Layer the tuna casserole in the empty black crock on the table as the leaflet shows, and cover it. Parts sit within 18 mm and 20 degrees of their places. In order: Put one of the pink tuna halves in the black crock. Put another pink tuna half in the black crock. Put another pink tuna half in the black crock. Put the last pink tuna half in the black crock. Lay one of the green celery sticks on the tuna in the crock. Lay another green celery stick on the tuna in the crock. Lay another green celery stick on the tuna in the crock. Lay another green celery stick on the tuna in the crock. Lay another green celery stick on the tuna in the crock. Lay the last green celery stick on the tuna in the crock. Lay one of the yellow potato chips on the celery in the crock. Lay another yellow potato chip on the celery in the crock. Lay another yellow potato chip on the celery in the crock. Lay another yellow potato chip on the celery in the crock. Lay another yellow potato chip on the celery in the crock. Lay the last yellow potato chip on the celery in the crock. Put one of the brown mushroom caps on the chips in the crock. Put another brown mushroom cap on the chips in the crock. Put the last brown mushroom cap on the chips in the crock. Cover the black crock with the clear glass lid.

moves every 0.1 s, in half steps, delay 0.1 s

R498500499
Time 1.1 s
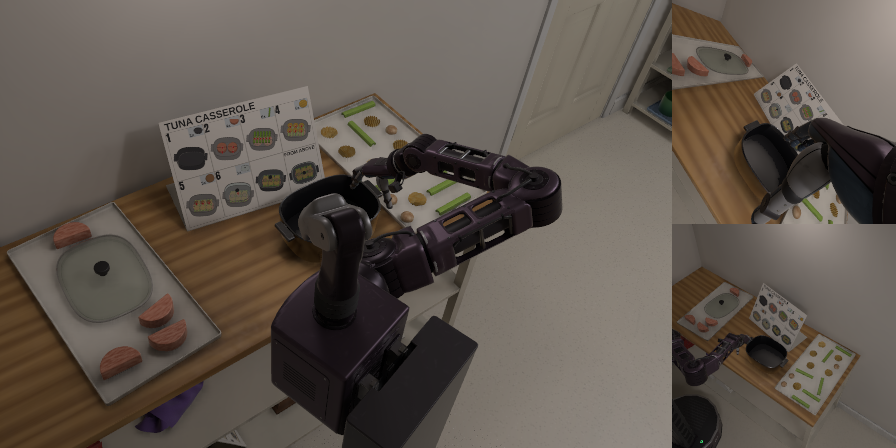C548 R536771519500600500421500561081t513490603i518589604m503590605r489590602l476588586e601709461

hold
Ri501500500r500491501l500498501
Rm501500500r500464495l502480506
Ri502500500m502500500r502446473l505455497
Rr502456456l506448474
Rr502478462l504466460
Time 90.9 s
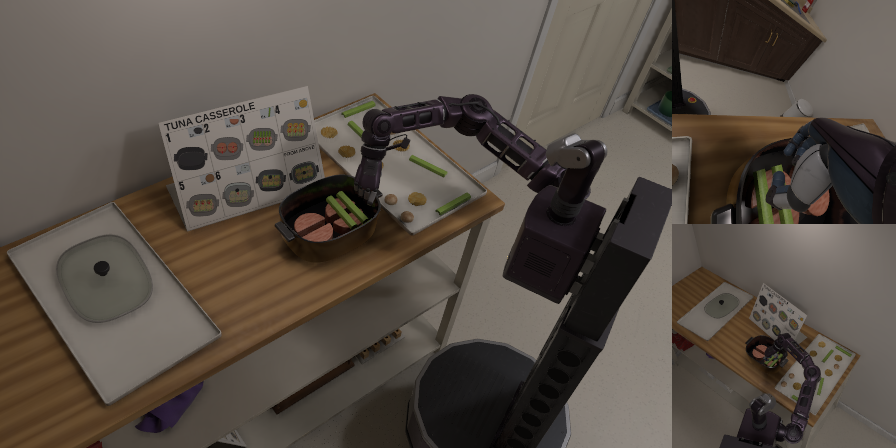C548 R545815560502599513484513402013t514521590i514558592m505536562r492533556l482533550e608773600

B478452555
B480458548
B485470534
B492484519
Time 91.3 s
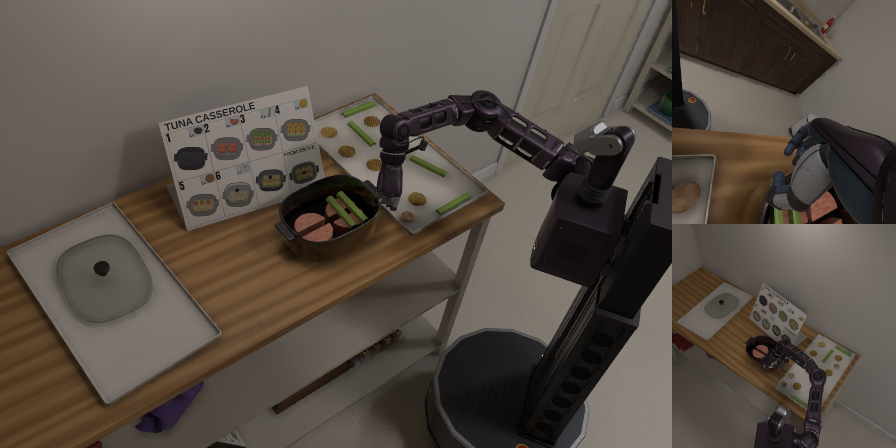C548 R557814555500599512499512401013t514521590i514558592m505536562r492533556l482533550e612773603

hold
hold
hold
hold
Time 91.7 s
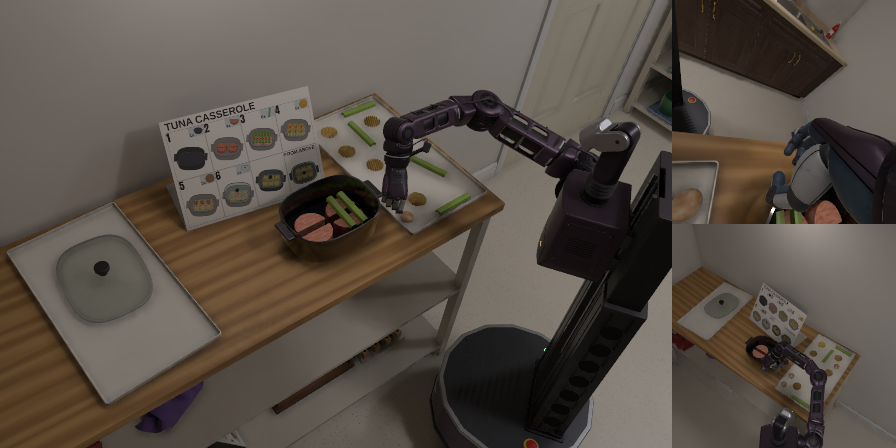C548 R557815553500599513501513401013t514521590i514558592m505536562r492533556l482533550e612773603

hold
hold
hold
hold
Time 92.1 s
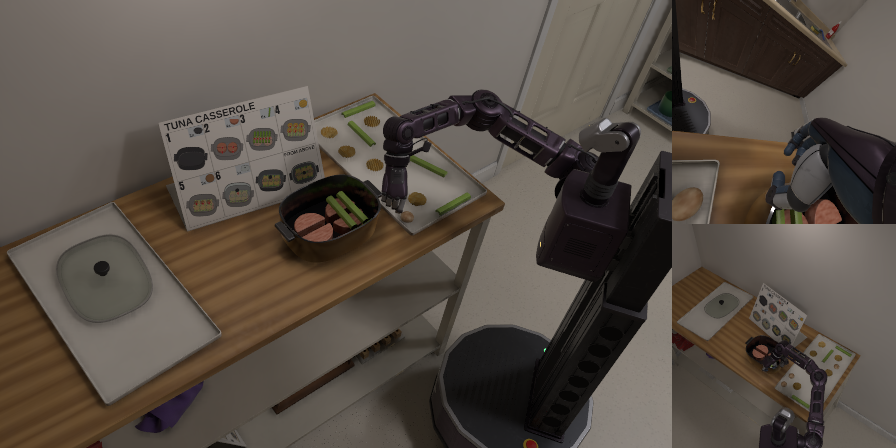C548 R558814554500599512501512401013t514521590i514558592m505536562r492533556l482533550e612773604

hold
R520504511499496504500
R539508524497490509500t499496500i499505500
R561512542494482514500
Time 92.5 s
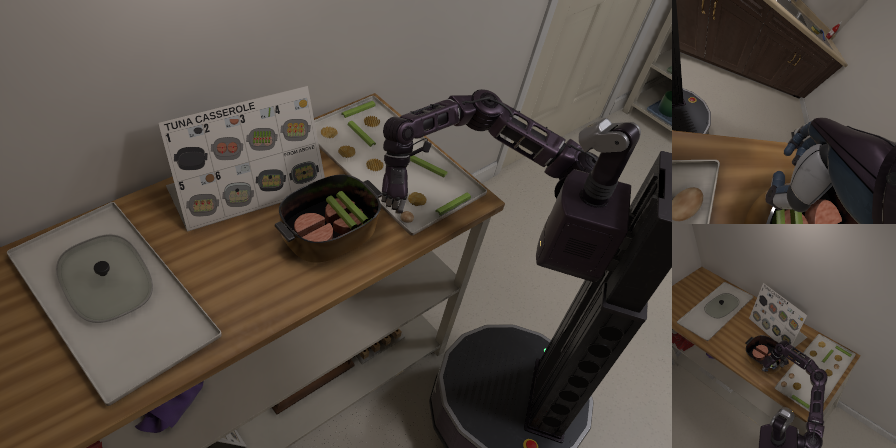C548 R561815556497599512504512401014t514520590i514559592m505536562r492533556l482533550e615773609

R574516553493474517500
R582520559489468520500i500501500e574522595
R585522562488466522500
R585520562484464524500
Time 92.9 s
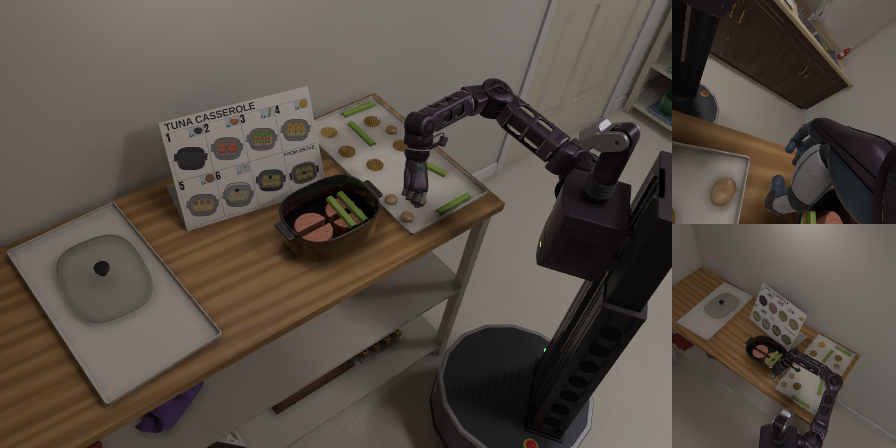C548 R574819567483598504520507402019t513517590i514562592m505536562r492533556l482533550e630778628

R585520562484464522500
R585522562483462520500e597548565
R584524563483462520500e600542554
R579526560482464518500e596538542
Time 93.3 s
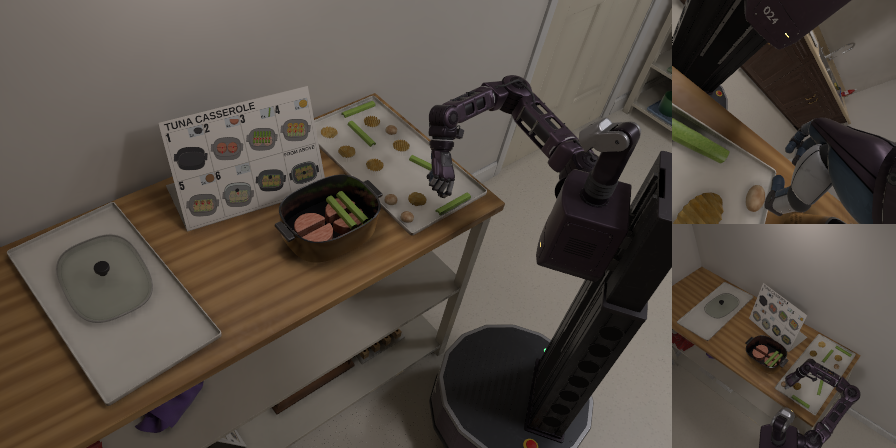C548 R593823581467593484546501411019t513517590i514562592m505536562r492533556l482533550e649787642

R571530554483470513500
R549538538488476508500
R527542521492482507500
R511528507495490504500
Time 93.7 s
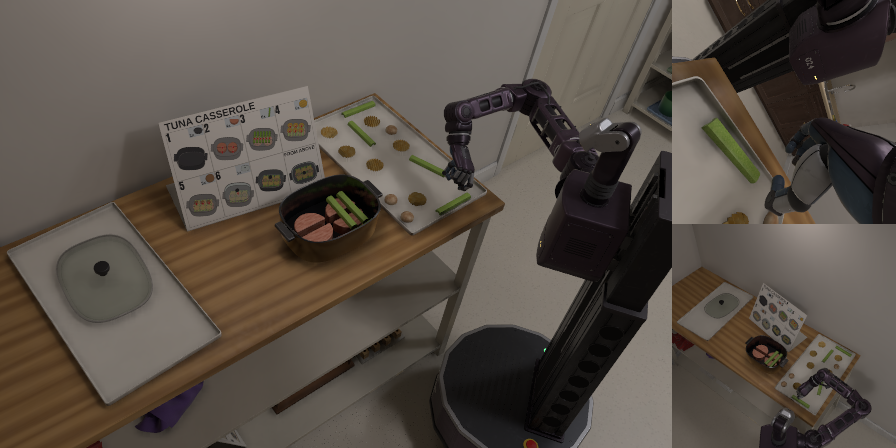C548 R603830589464588470560497420019t513517590i514562592m505536562r492533556l482533550e662794647

hold
hold
hold
R499528496
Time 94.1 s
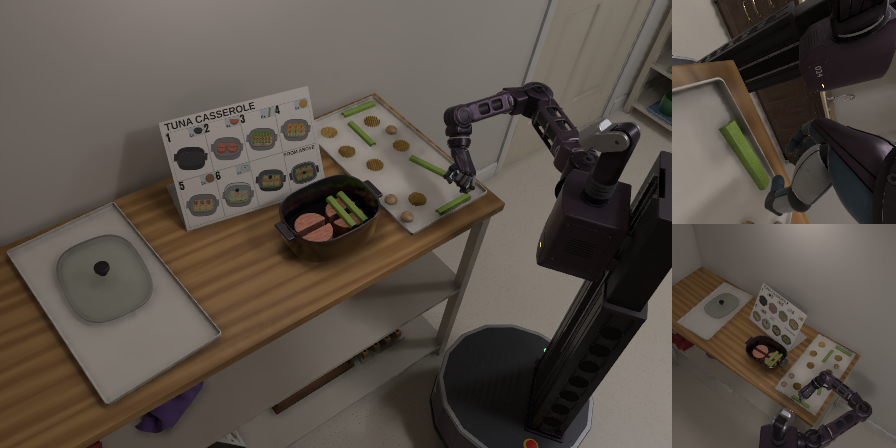C548 R604832589464587468562497422019t513517590i514562592m505536562r492533556l482533550e662795647

R496552495
R496556495
R499544496
R501530498502500499500
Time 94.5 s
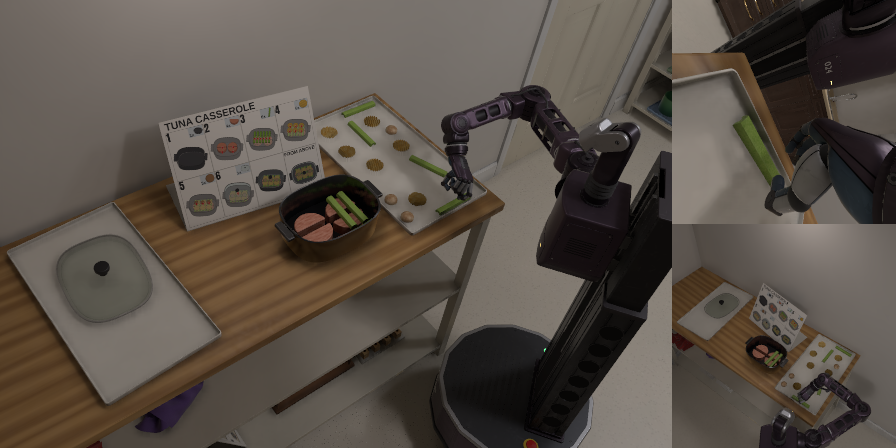C548 R603841589464588467562496422019t513517590i514562592m505536562r492533556l482533550e661799646

R501522498
R497514503
R492512509
R491510511e496496499
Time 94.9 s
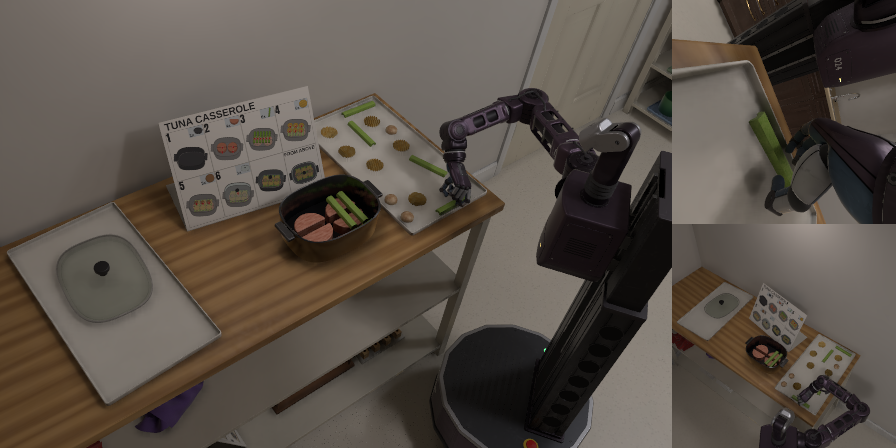C548 R603845589465588468562497422019t513517590i514562592m505536562r492533556l482533550e661800646

R491510511
R491510511
R490510509
R493506506
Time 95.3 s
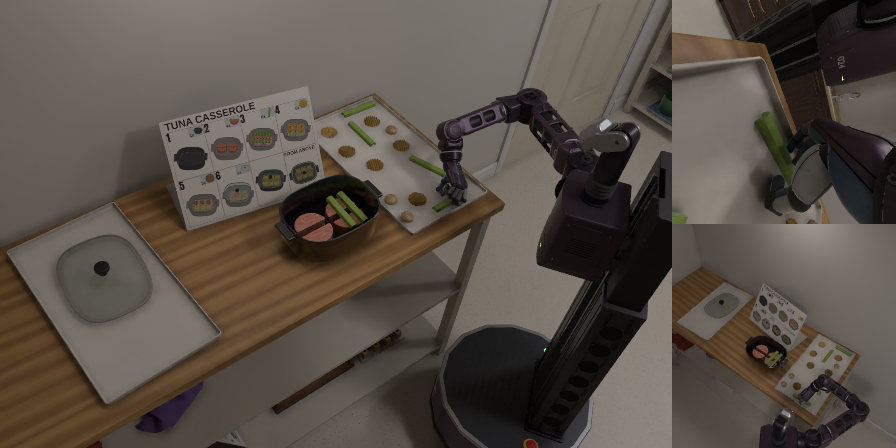C548 R601848592465588468562496422019t513518590i514563592m505536562r492533556l482533550e660800646

Rt501498501
hold
Ri500497500
hold
Rt502503501i501495500
R498506501
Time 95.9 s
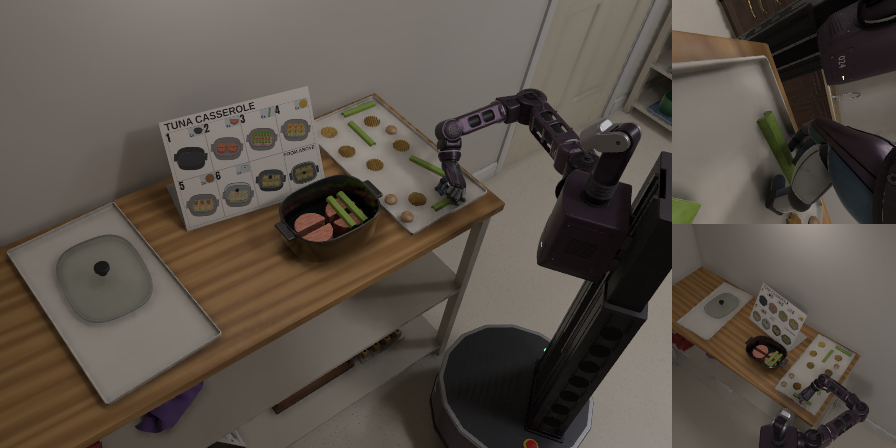C548 R600848593464588468562497422018t513519590i513563592m505536562r492533556l482533550e660800646

Rt501503501
Ri501495500
R499504498
Rt501498501
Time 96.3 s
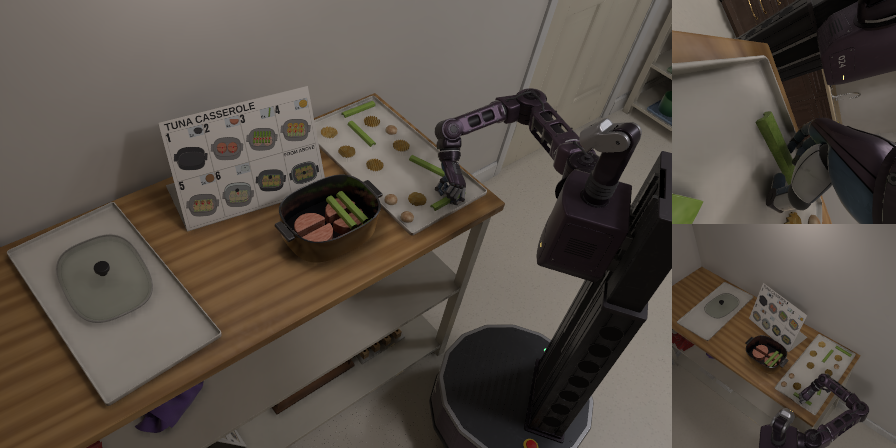C548 R600847593464588468562497422016t513520590i514561592m505536562r492533556l482533550e660800646

Rt501497500i501495500
Ri501495500
Ri501495500
Ri501495500
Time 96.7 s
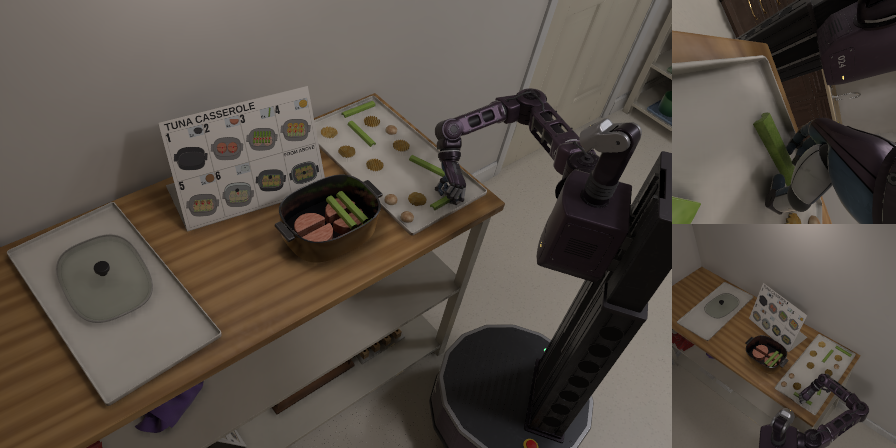C548 R600847592464588468562497422017t513518590i514557592m505536562r492533556l482533550e660800646

hold
Ri500495500
Ri500499500
Rt501503500i501496499r500500499
Rt501507499i501493497m500500498r500500497l500500498
Rt501509498i502491496m500500497l501500498
Rt501508498i501492497
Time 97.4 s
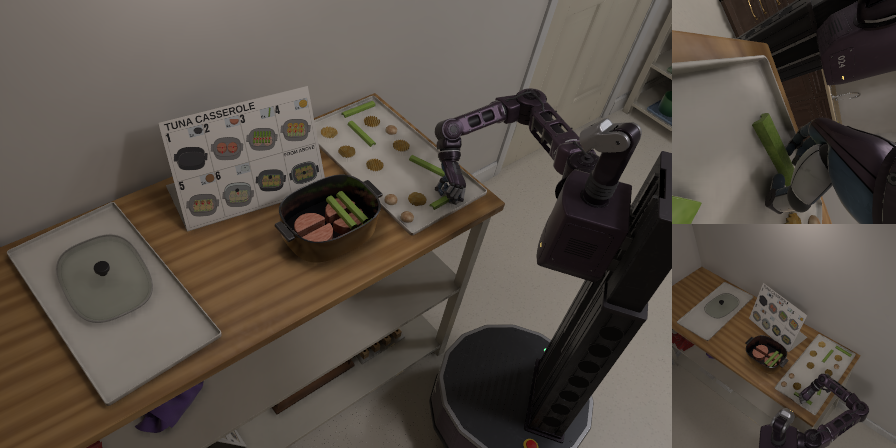C548 R600848593464588468562497422010t513521589i515552590m505536560r492533553l482533548e660800646

Rt502507499i501494499m500500497r500500498l501501498
Rm500500497r500500498
Rt502508498i501493498r500500498l500500498
Rm500500497r500500498l500500498
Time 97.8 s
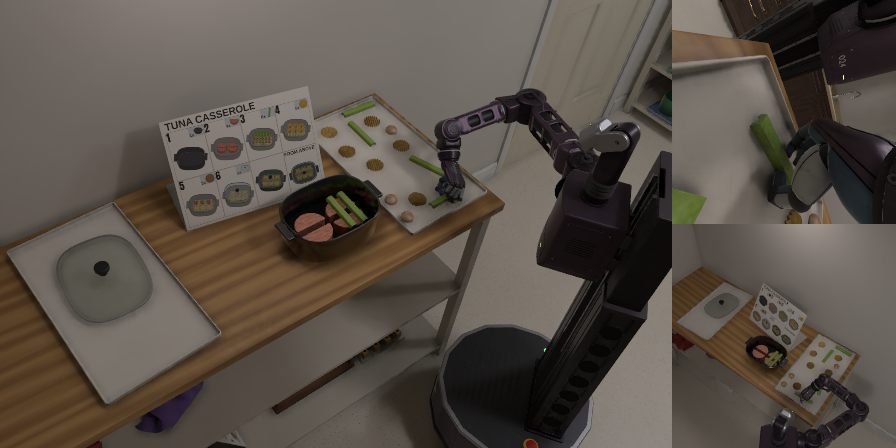C548 R600847593464588468562497422009t513523590i515552591m505536557r492533552l483533546e660800646

Rr500500498
Rm500500497r500500498l500500498
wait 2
R501498496m500501499r500501499l500501499
R501488496
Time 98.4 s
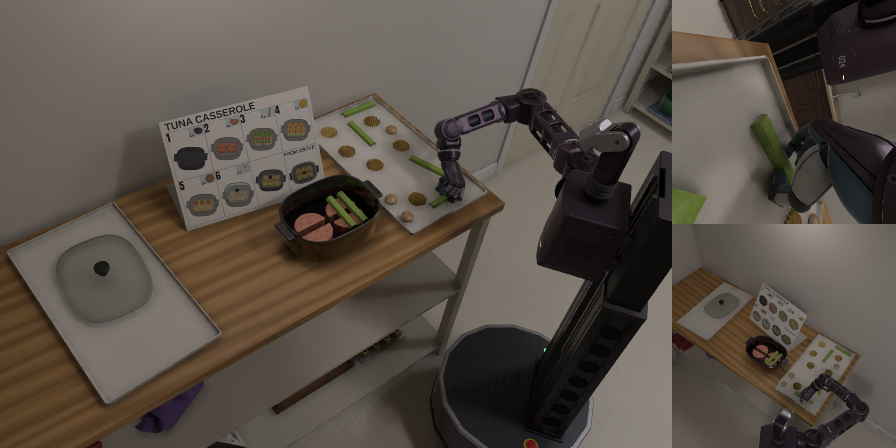C548 R600847593464588468562497422008t513523590i515553591m505536553r492533549l482533544e660800646

R501470496500502500500
R498454494500506500500t500503498i501494498m500501500r500501499l500501499
R486434489500518500500t500501499i501497499l500501500
R468424484502532501500m500500501r499501500
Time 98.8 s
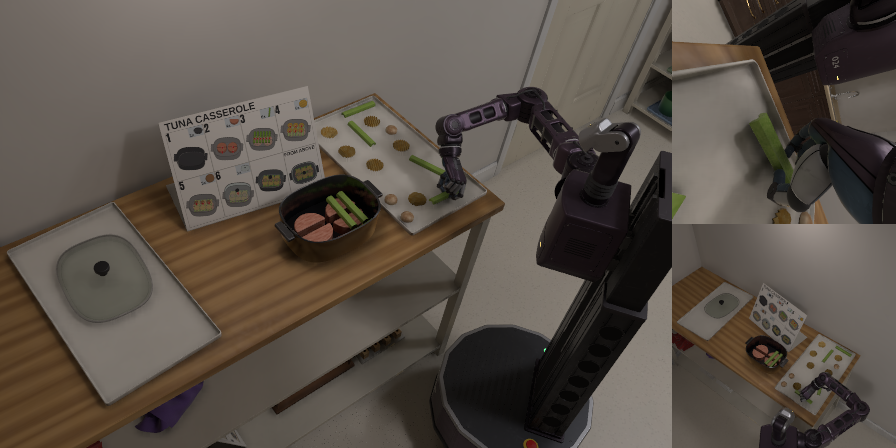C548 R599839592463588470558497418009t514523591i515553591m505538553r492535548l482535543e660797646

R440430474503544503500l500500501e479466494
R417446466502550501500t499501499m500500501e461466489
R402460460502556501500i500496498m500500501e444468481
R398468458505560503500t499502498i500495497e438464475
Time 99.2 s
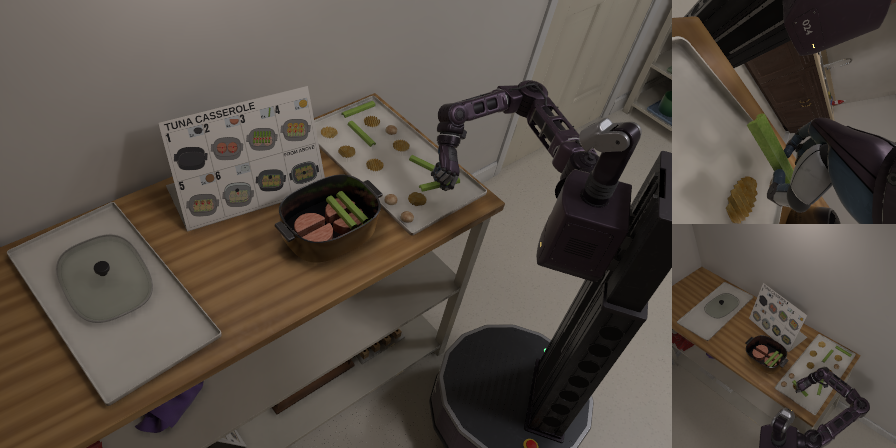C548 R583827587455588487527499404009t514523591i515553591m505538554r491535548l482535544e653790644

R395474456505562503500t500503498m500500499r500501499e431454466
R395476456505562503500t500505497i501494497l500500499e429450459
R396478458504564501500i501493497
R396482458504564501500t500506497i501492496
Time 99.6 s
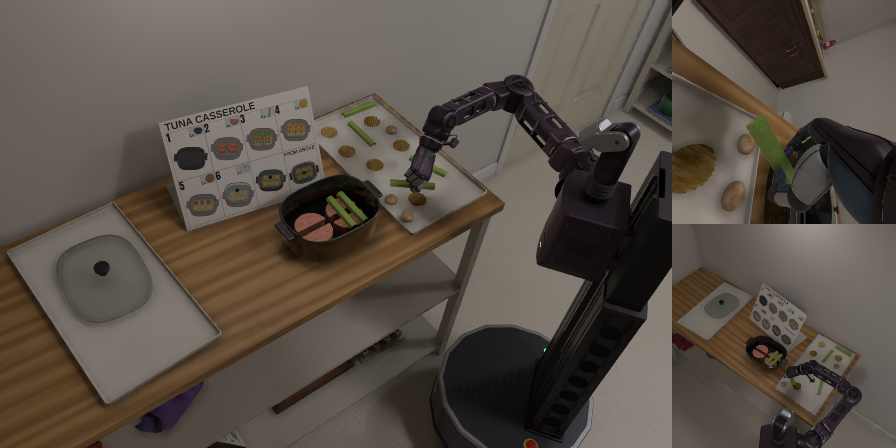C548 R565823580454588507489503401009t514524590i515553591m505538553r491536548l481535543e638780635

R393484457506564500500
R391486456506562500500t500508497i502490496
R389488456506562500500
R387492459506560500500e418480379
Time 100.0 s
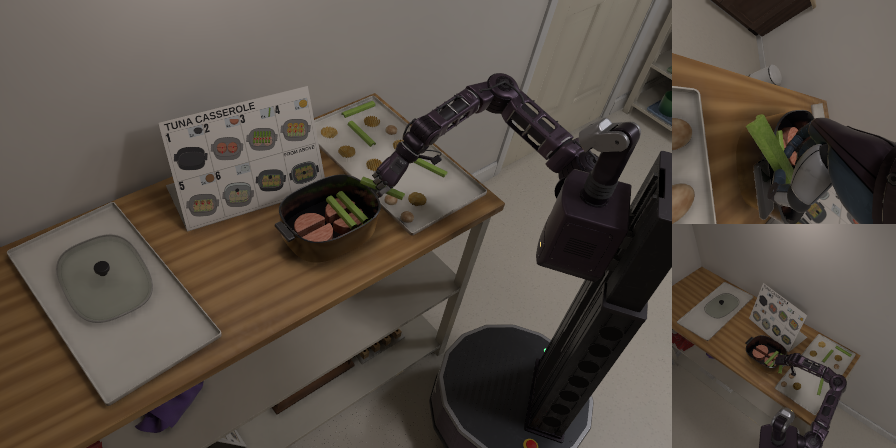C548 R540820571465588531444507418009t514524591i515552591m505538553r491536547l481535543e621772616

R388496461506556500500e422498367
R394500461504550501500e429520361
R417510466504538501500e447540378
R443518475502528501500e463548405
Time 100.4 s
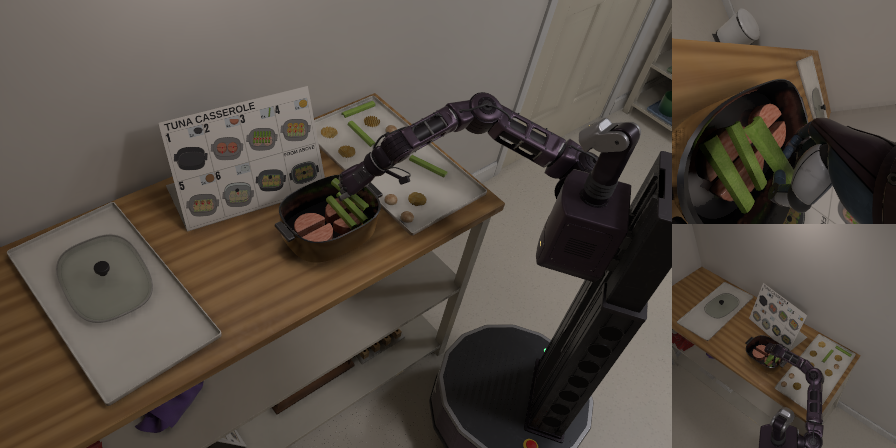C548 R520820564479588543419509442009t513524591i515552592m505538553r491536547l481535543e606775589

R472516490502514501500
hold
R500502500t501507496i501492496
Rt500504497i500494497
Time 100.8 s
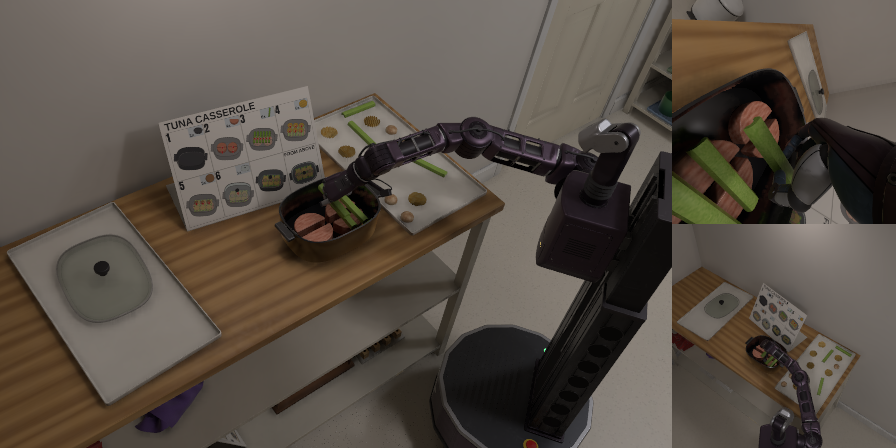C548 R516822563482587545416510447009t513524591i515552592m505538553r491536547l481535543e604779583

Rt500503498i500495498
R502500499m500500501r500500501l501500501
R502504499
R504532499e494524508
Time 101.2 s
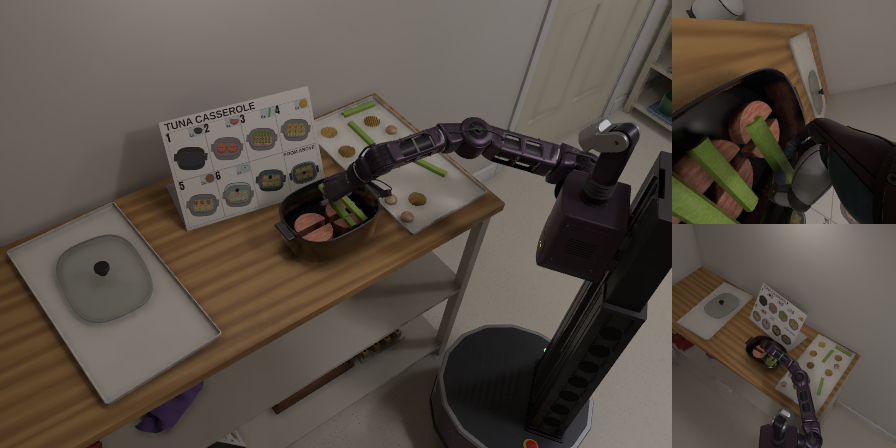C548 R516822563481587545416509447009t513524591i515552592m505538554r491536548l482535543e604779583

R503560497e496546514
R503564497e496550514
R502550499e493542506
R503536497e497530503
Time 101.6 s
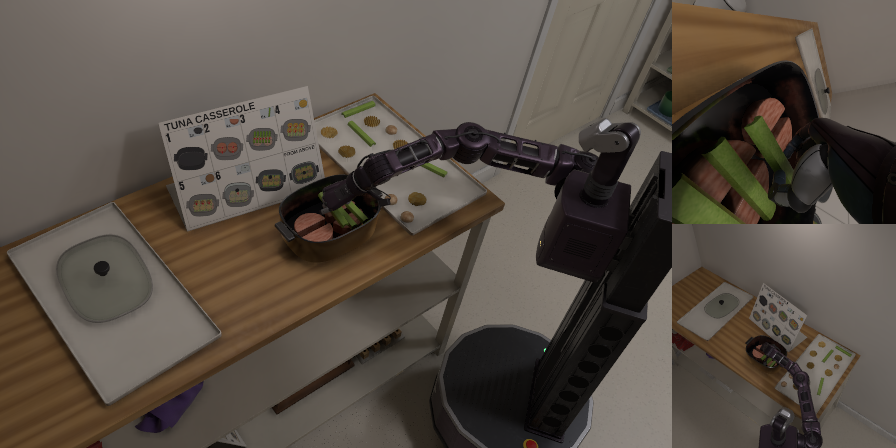C548 R516833563482587545416510447009t513524591i515552592m505538554r491536548l482535544e603788585

R503526497t500502499i501496498m500500501e499522502
R501512498t500501499i500499499m500500501e501516502
Rt500499500i500501500m500500499e500508500
Rt500496501i499503500m500500499
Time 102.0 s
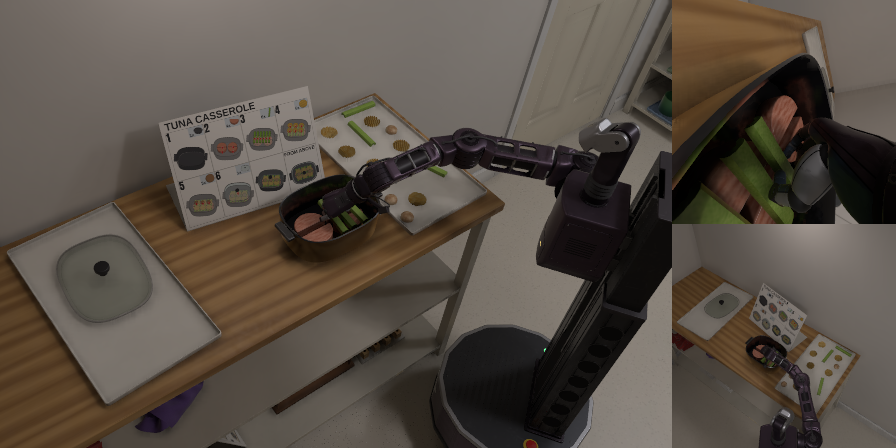C548 R517837562481587545416509447009t513524591i515553592m505538555r491536548l482535544e603791585

Rt500495501i499504500
hold
Rt501497500i500502500
Rt501498500
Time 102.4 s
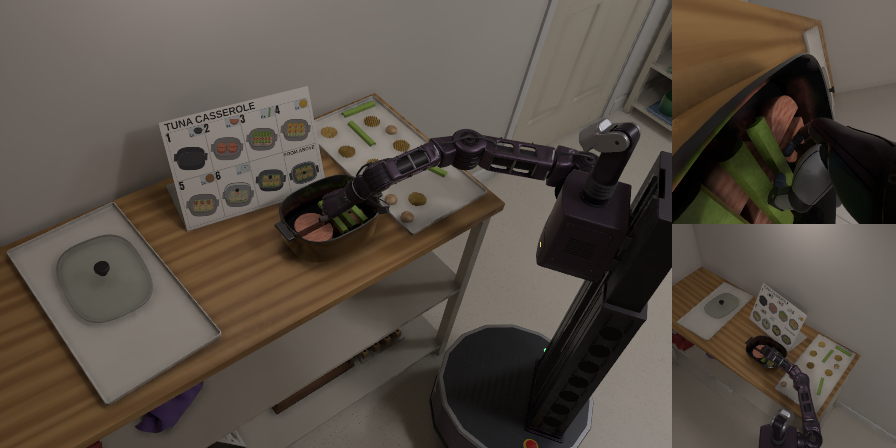C548 R517837562482587545416510447015t512520591i514557592m505538554r491536548l482535544e603791585

hold
hold
Rt502498501
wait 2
R502476499
R502446499t502495500i499505499m500500502r500500501l500500501e500480500
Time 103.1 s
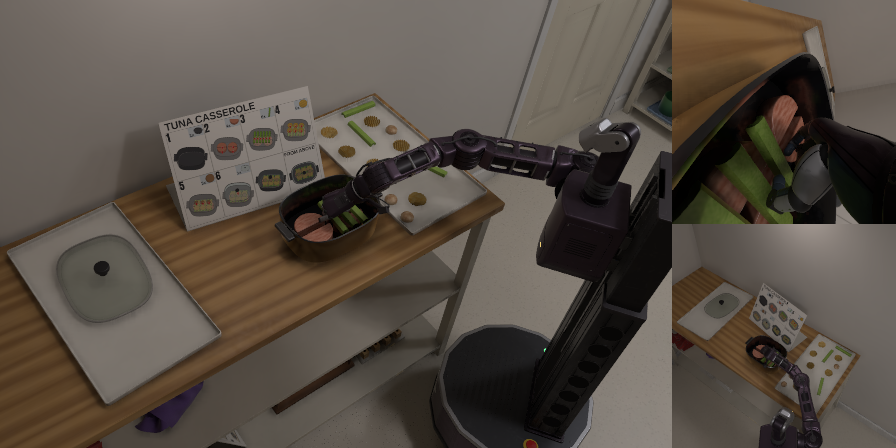C548 R517836563482587545416510447017t513518591i514557592m505538554r491536548l482535544e603791585

R507414502498500501500t500498500m500500505r500498503l500498502e502466506
R516402510496498499500r500499503l501498503e508454519
R539418534493494496500m500500505r500497503l501498503
R565450558490490495500t500501499m500499504r500498503
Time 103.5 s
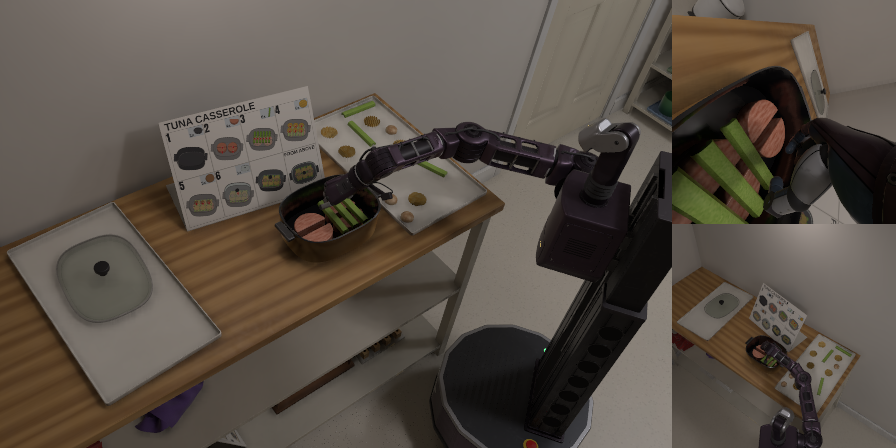C548 R520819565482589542417509445021t514516591i514562591m505537559r491534551l482533547e605783591

R583478573486488494500r500499503
R590496577485486492500m500500502l500500502
R592508577485486492500m500500501
R592512577484486490500r500501501
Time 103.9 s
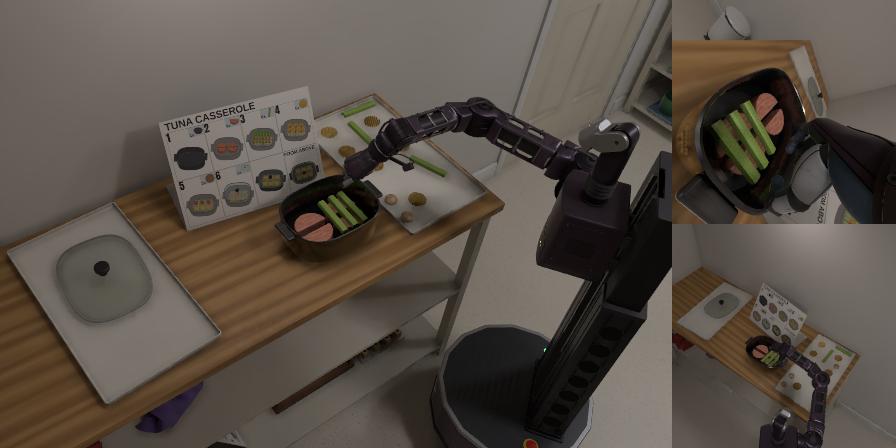C548 R535816579482592533422507438020t514517590i514562591m505537562r491533554l482532548e618784617

R590512577484486488500r500501501l500500501e581518590
R589512575484486488500
R589514575484486488500
R589516575484486488500
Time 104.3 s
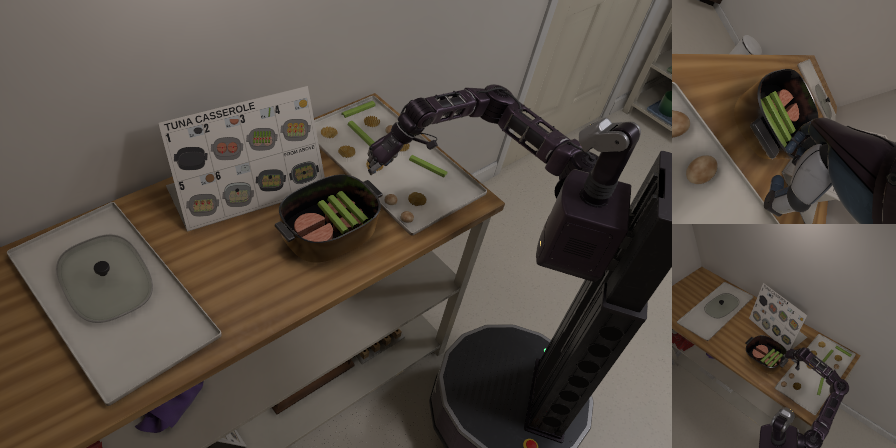C548 R553818595485596521429504430020t514517590i514562591m505537562r491534555l482532550e634788634

R588516576484486488500
R590516577484486488500
R588518576486488488500
R589522575486488488500
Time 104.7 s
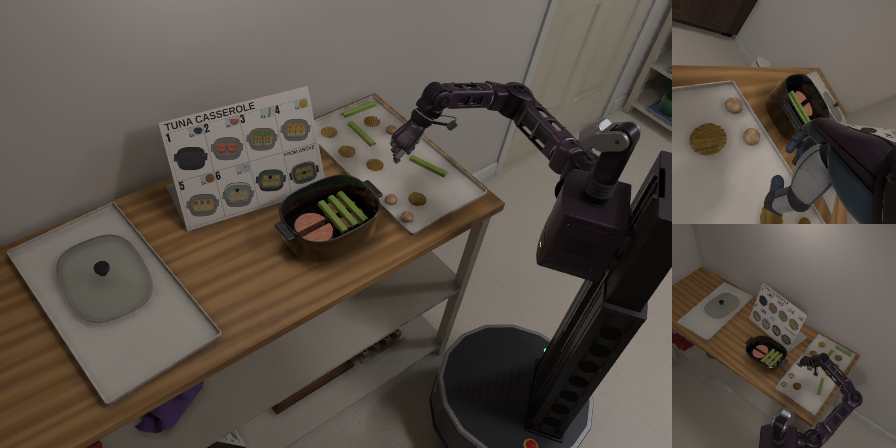C548 R571822610490599510436501423020t514517590i514562591m505537562r491534555l482532550e652793643

R586526572488488489500e576512525
R579530568488490489500e570510517
R559538549491492490500e551512510
R536544531494494493500
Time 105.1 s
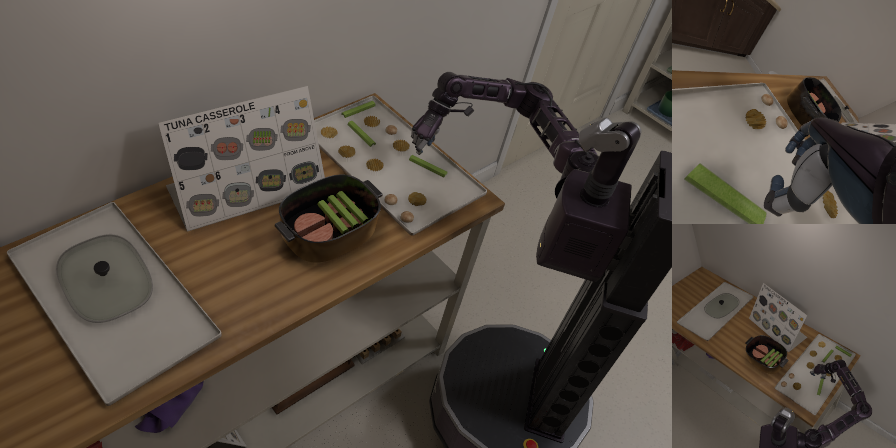C548 R588828626497600500442499418020t514517590i514562591m505537562r491534555l482532550e665796647

R514532512
R505512503499500498500
hold
hold
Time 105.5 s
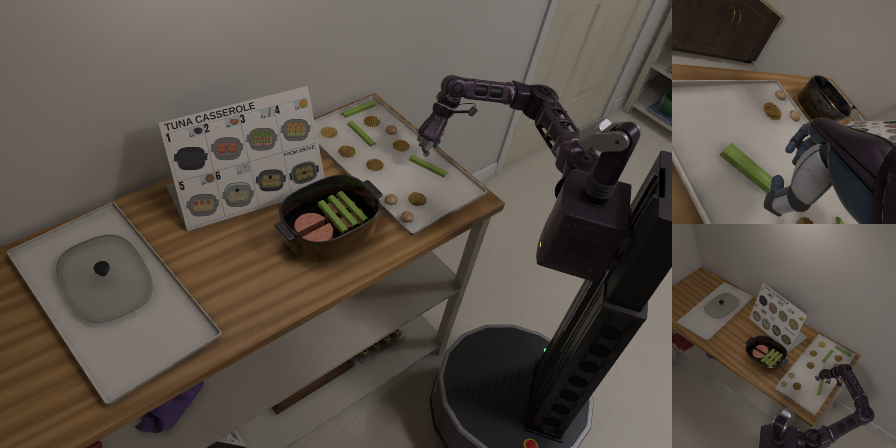C548 R590832628499600499443498418020t514517590i514562591m505537562r491534555l482532550e667797648

hold
R499528496
R498554494
R501562496
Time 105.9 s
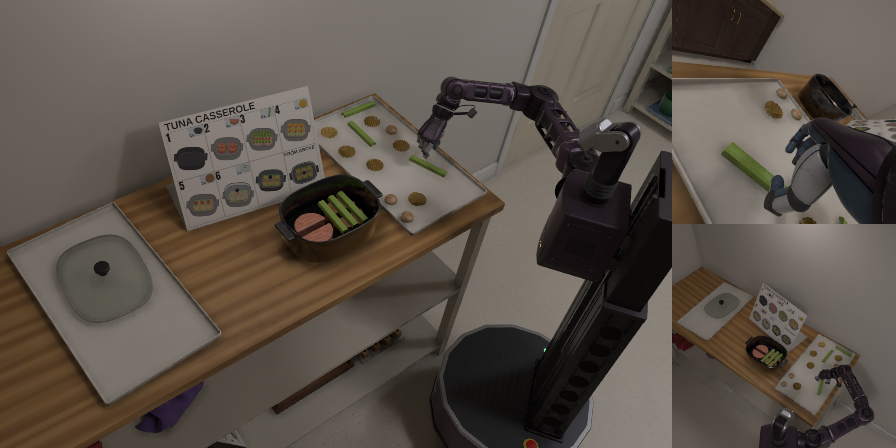C548 R590838627499600499443499418020t514517590i514562591m505537562r491534555l482532550e667799647

R501548498
R501538498
R499530498
R499522498
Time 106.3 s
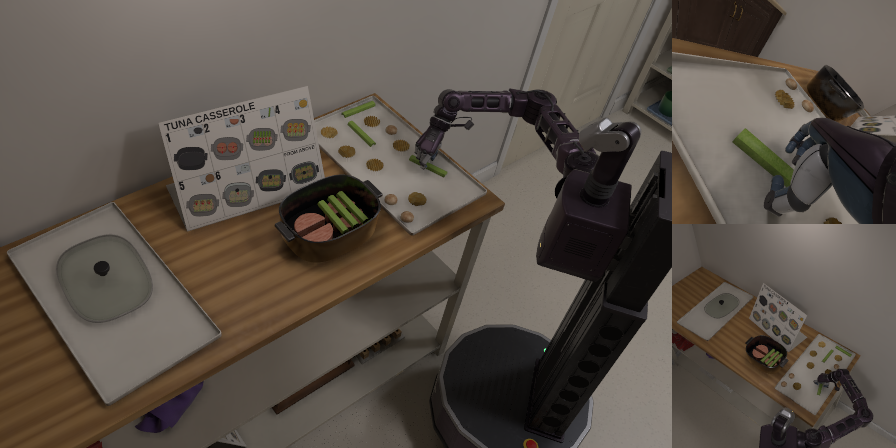C548 R590847627499600499443499418020t514517590i514562591m505537562r491534555l482532550e667802647

R499514498
R501508498
hold
Ri500500501
Rt500500501
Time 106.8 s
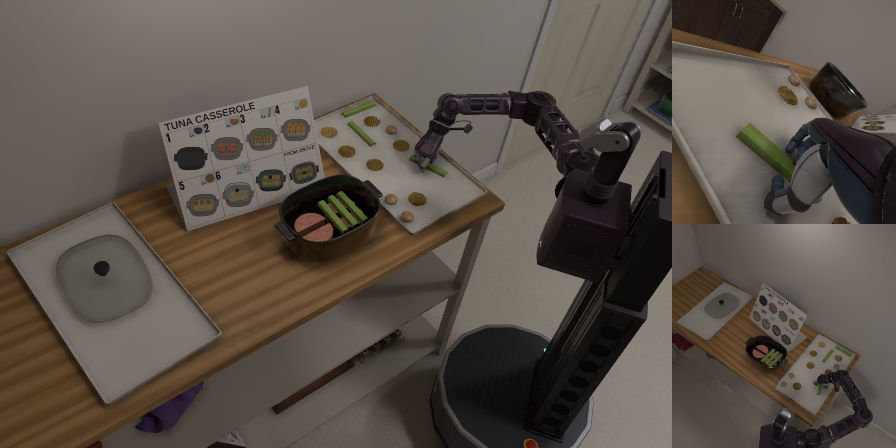C548 R590848627499600499443498418020t514517590i514562591m505537562r491534555l482532550e667803647

hold
Rt500505501i500496501
R501504498i501495500
Rt501505500
Ri501495500
Ri500495500
Rt500499500
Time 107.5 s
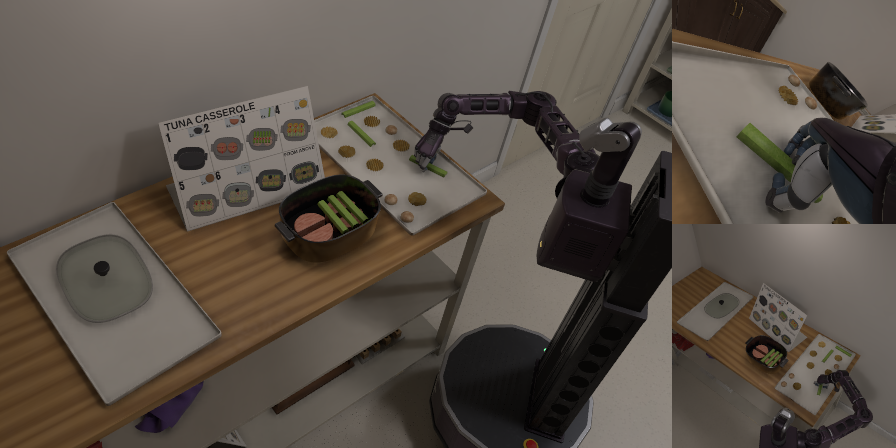C548 R590848627499600499443498418014t514520590i515557591m505537562r491534555l482532550e667803647

Rt500497500i500495500
Ri501496500
Ri500496500
Ri500496501
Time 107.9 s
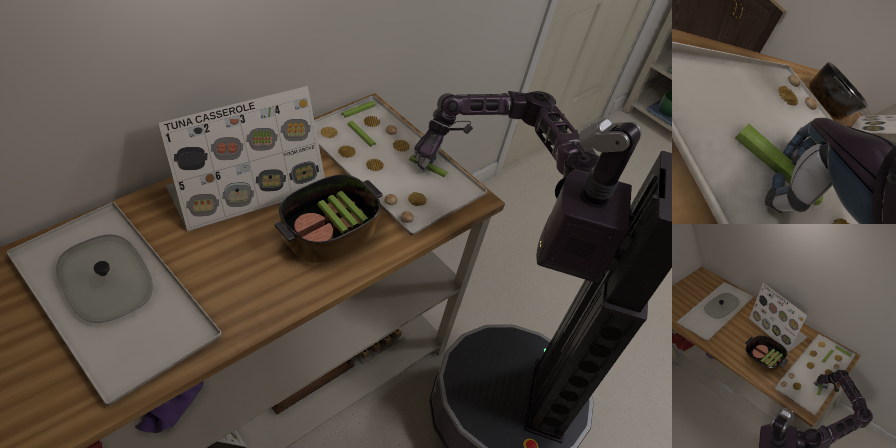C548 R590848627499600499443498418014t514519590i515553591m505537562r491534555l482532550e667803647

Ri500496501
Ri500496501
Ri501495500
Rt500502500i500498499
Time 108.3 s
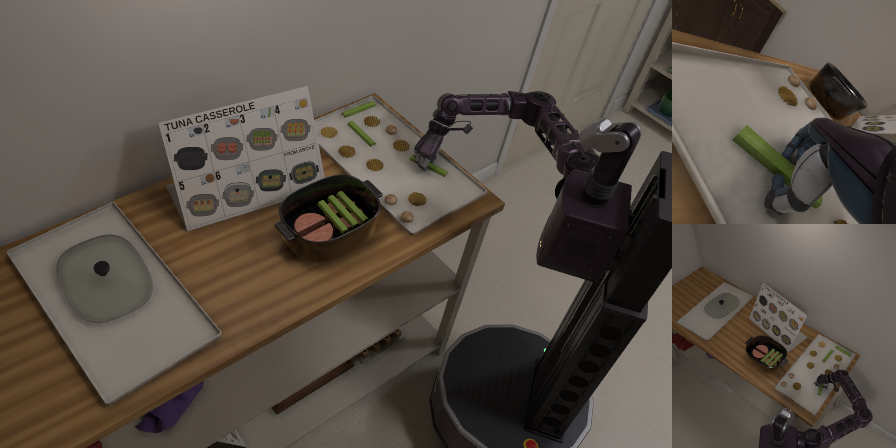C548 R590848627499600499443498418013t514517590i515550592m505537562r491534555l482532550e667803647

Rt501506499i501496498m500500498r500500498l500501499
Rt501509498i501494496m500500497l501500498
Ri502492496r500500497
Rt501507498i502490496m500500497l501501498
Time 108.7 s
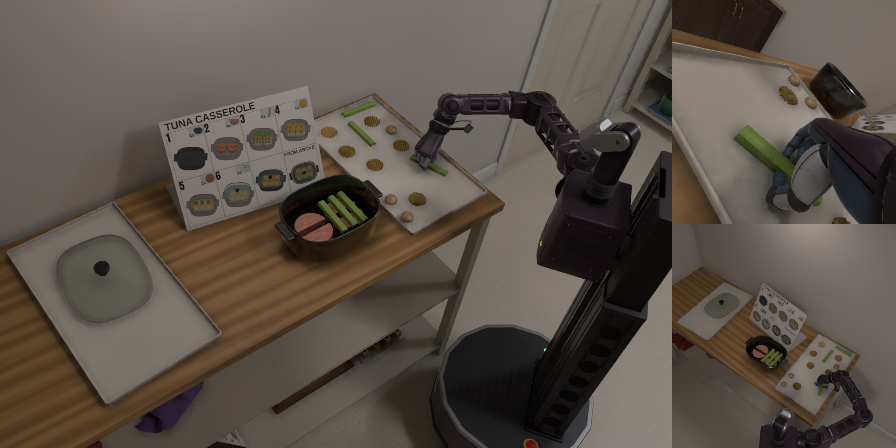C548 R590848627499600499443498418010t514522591i516551592m505537559r492534553l482532548e667803647

R499496496m500500497r500500498l501500498
R501488496r500500498
R499472498500502500500m500500497r500500498l500500498
R499456498502506499500
